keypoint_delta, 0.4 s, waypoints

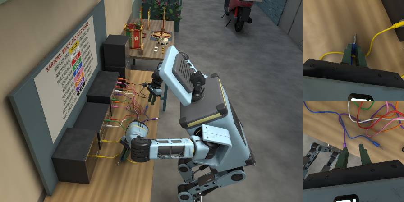R 39 1021 1342, -22 97 -12, -52 -1 85, 30. L -122 1136 929, -38 79 -48, -78 0 62, 13. Base. Camera 1934, 2 60 80, 100 -4 0

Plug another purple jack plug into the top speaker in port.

R521547460520504507512505501 L500500500509500492490500507 B500500500
